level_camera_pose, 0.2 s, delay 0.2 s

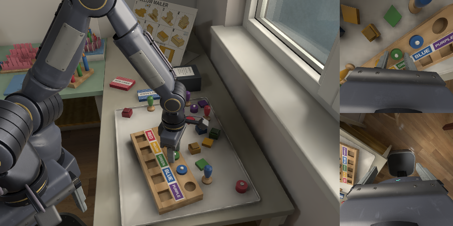R -213 437 224, 0 100 0, -64 0 -77, 110. L 1 637 575, 0 100 0, -33 0 -94, 44. Base. Camera 688, -1 63 77, 100 2 0
R447609306500600500436500423110 L500659394500600500467500406044 B500500500

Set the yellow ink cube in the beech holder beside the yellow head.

L505649397500600500483500401044
